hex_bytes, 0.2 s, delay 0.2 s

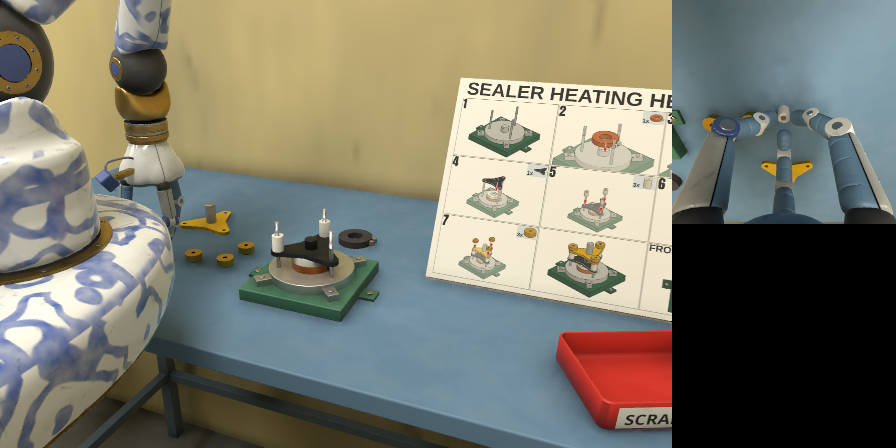R -270 363 811, 0 100 -1, -61 1 79, 18, tips 0 -17 146, 15 8 146, -15 9 146. Base. Camera 404, 0 39 92, 100 0 0

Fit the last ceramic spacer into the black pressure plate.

802803832800800800E00800800800800800800800800800800800800
